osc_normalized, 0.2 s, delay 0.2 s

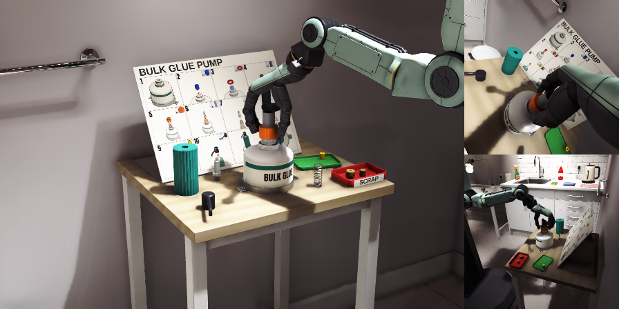R 550 113 145, 0 0 -100, 93 38 0, 50, tips 19 22 149, 30 90 150, 8 91 150, -13 48 80. Camera -647 963 607, 80 -50 -34, -53 -85 -1

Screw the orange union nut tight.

[-0.001, -0.003, 0.000, 0.004, 0.000, 0.397, 0.14, 0.000, 0.000, 0.000, 0.000, 0.000, 0.000, 0.000, 0.000, 0.000, 0.000, 0.000, 0.000]
